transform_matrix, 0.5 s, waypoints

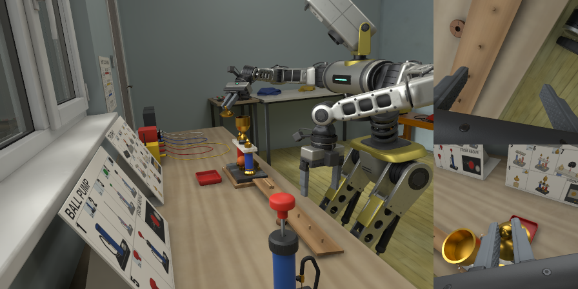R 502 -189 284, 65 52 -56, 62 -78 0, 16. L 361 315 99, 7 -2 -100, -97 -23 -6, 97. Base. Camera 767 1084 463, -16 -95 -25, -98 18 -8
right matrix: 0.434 0.622 0.651 0.502 0.346 -0.783 0.517 -0.189 0.832 0.001 -0.555 0.284; gripper: 0.016
left matrix: 0.229 -0.971 0.066 0.361 -0.973 -0.230 -0.018 0.315 0.033 -0.060 -0.998 0.099; gripper: 0.097
base: 0.000 0.000 0.000

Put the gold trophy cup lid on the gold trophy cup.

right matrix: 0.418 0.658 0.626 0.485 0.366 -0.753 0.547 -0.182 0.831 0.001 -0.556 0.301; gripper: 0.000
left matrix: 0.229 -0.971 0.067 0.361 -0.973 -0.230 -0.018 0.315 0.033 -0.061 -0.998 0.100
